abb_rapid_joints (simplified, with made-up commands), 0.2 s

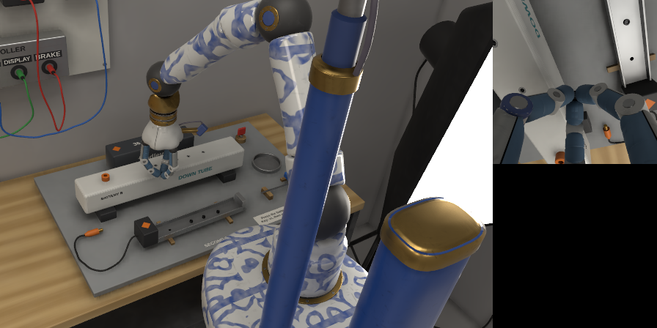R joints 6 30 27 111 -20 43 -101, 473 118 954, 0 0 -100, -70 71 0, 4, tips 0 -10 146, 9 5 146, -9 5 146. Torso joints 582. Base. Camera -475 548 1797, 65 -46 -61, -50 -86 11
MoveAbsJ [6.1,30.1,27.5,111.2,-20.1,43.3,-101.4], v10, fine, tool0;
g_MoveTo 3.6;
Set_thumb [0.0,-9.7,146.1];
Set_index [8.6,4.6,146.1];
Set_middle [-8.8,4.7,146.1];
Set_torso [582.2];
Set_base [0.0,0.0,0.0];

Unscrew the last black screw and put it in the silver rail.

MoveAbsJ [0.9,26.4,22.6,116.9,-15.9,39.8,-80.3], v200, fine, tool0;
g_MoveTo 0.0;
Set_thumb [0.0,-5.5,144.4];
Set_index [3.0,1.1,143.3];
Set_middle [-3.2,1.7,143.4];
Set_base [-0.1,0.1,0.0];
